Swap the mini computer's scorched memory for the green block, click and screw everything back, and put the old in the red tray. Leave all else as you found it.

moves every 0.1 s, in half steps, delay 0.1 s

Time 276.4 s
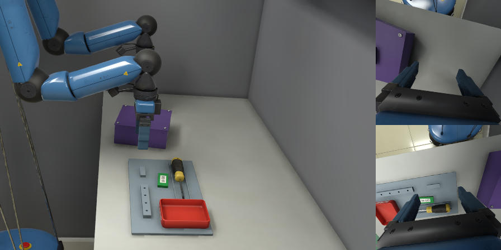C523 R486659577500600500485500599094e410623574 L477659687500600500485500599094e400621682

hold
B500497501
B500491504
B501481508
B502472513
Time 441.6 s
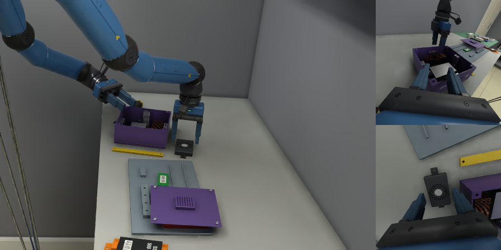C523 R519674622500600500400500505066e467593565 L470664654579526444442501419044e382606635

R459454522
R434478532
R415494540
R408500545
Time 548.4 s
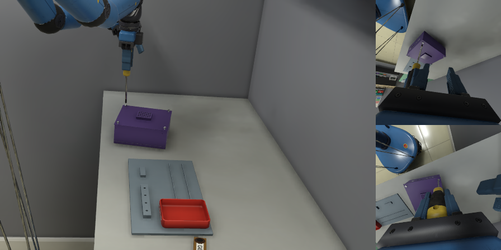C523 R465631658501600503495497600032e446568579 L469625683540580455582491557044e403592643

R501500498499388497500
R501498498499388497500
R501498498500388496500
R501498498500388496500
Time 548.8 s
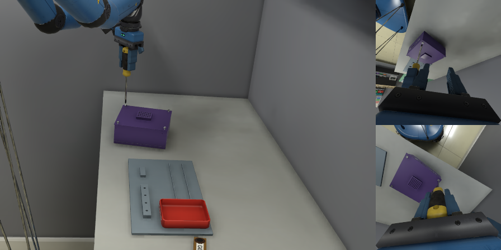C523 R465631658500600503421498562032e446568578 L469625683540580455582491557044e403592643

R501500498499386497500
R500500500499386497500
R502500501500388496500
R502498501500388496500
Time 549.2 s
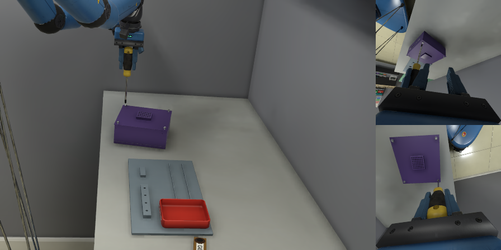C523 R466631658500600503402501481032e447568578 L469625683540580455582491557044e403592643

R500498500500388496500
R500498500499388497500
R500500500499386497500
R502498501500388496500
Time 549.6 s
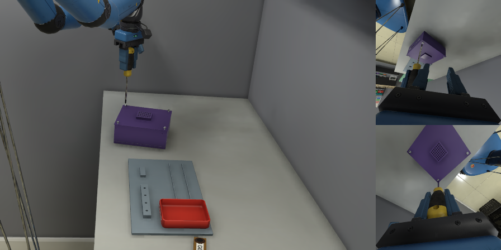C523 R466631658500600503450503413032e447568579 L469625683540580455582491557044e403592643

R500498500500388496500
R500498500500388496500
R499500502499386497500
R499500502499386497500
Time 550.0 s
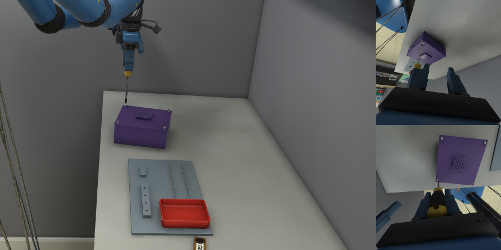C523 R466631658501600503533503406032e447568579 L469625683540580455582491557044e403592643

R499500502500394496500
R498510499499430497500
R498516499500476500500
R500512500502538501500
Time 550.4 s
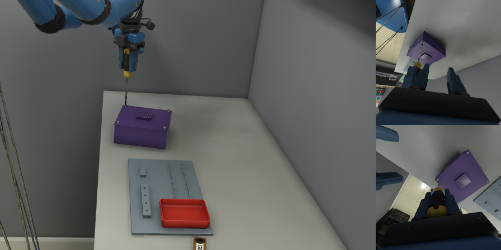C523 R466633659501600503582501443032e447567579 L469625683540580455582491557044e403592643

R502506496501590503500
R500504496500612504500
R500504496500616504500
R499504497500616504500
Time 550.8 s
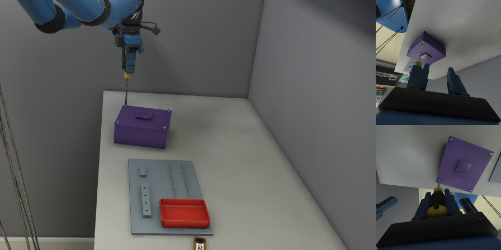C523 R466633659501600504531503405032e447567579 L469625683540580455582491557044e403592643

R499504497500616504500
R499504497500616504500
R499504497500618504500
R499504497500618504500
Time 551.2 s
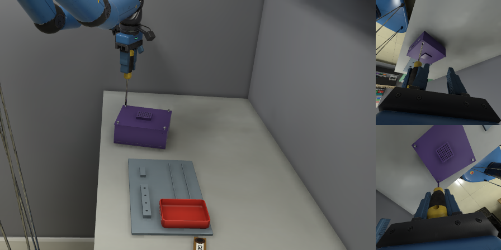C523 R466634658501600504448504415032e447568579 L469625683540580455582491557044e403592643

R497504497500618504500
R497504497500616504500
R498504499500616504500
R498504499500618504500
